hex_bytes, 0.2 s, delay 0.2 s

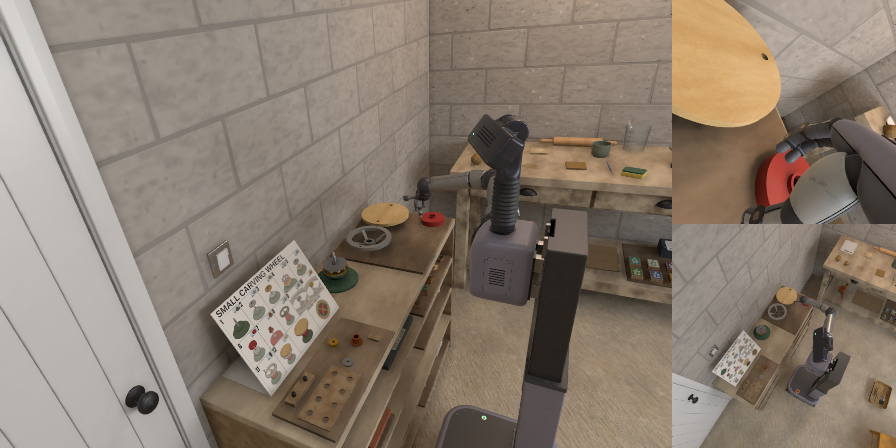R 288 875 1686, 0 100 0, 1 0 100, 56, tips 13 5 104, 20 73 105, 5 74 105, -9 33 55. Base. Camera 976, -5 47 88, 99 11 0

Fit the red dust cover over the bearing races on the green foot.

6FC8F18DA80180184F4CC800800800800800800800800800800800800800800800
